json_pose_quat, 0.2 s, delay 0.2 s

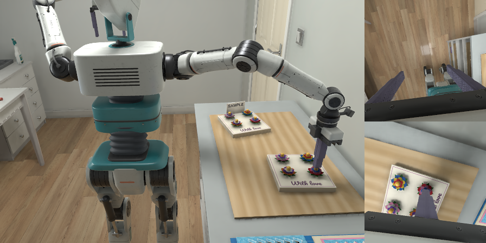R -208 -728 917, 0 0 -100, -99 -16 0, 0. L 418 135 1279, 0 0 -100, 0 -100 0, 128. Base. Camera -1088 -288 1560, 89 4 -46, 3 -100 -3
{"right": {"position": [-0.208, -0.728, 0.917], "rotation": [0.002, -0.763, 0.646, -0.001], "gripper": 0.000}, "left": {"position": [0.418, 0.135, 1.279], "rotation": [0.000, 1.000, 0.000, 0.000], "gripper": 0.128}, "base": [0.000, 0.000, 0.000]}

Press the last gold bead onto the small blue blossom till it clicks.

{"right": {"position": [-0.209, -0.728, 0.920], "rotation": [0.001, -0.763, 0.647, 0.002], "gripper": 0.021}, "left": {"position": [0.418, 0.136, 1.280]}}
